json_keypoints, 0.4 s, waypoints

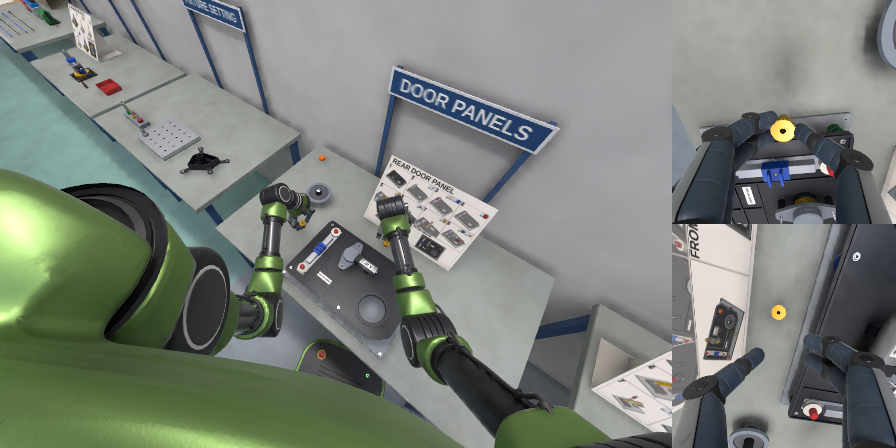R 605 27 131, 0 0 -100, -100 0 0, 43, tips 0 -30 145, 12 29 146, -12 29 146. L 524 338 117, 0 1 -100, 87 -49 0, 18, tips 0 19 144, 12 -16 147, -12 -16 146. Base. Camera 98 27 929, 49 19 -85, 37 -93 0
{"right": {"points": [605.4, 26.9, 251.5, 636.6, 27.0, 131.4, 574.1, 27.1, 131.5], "thumb": [0.0, -30.4, 145.0], "index": [11.5, 29.3, 146.3], "middle": [-11.5, 29.3, 146.3]}, "left": {"points": [524.0, 337.3, 236.8, 540.7, 328.8, 116.8, 508.0, 347.3, 116.8], "thumb": [0.0, 18.6, 144.2], "index": [11.5, -15.6, 146.6], "middle": [-11.5, -16.5, 146.3]}, "base": [0.0, 0.0, 0.000]}

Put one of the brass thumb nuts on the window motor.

{"right": {"points": [605.3, 27.0, 251.4, 636.7, 27.2, 131.4, 573.9, 27.2, 131.4], "thumb": [0.0, -29.9, 145.1], "index": [11.5, 29.0, 146.3], "middle": [-11.5, 29.0, 146.2]}, "left": {"points": [457.0, 194.2, 282.6, 466.8, 188.6, 162.6, 446.9, 199.8, 162.6], "thumb": [0.0, 7.4, 140.2], "index": [11.5, -5.8, 142.7], "middle": [-11.5, -7.9, 142.7]}, "base": [-0.1, 0.0, 0.000]}
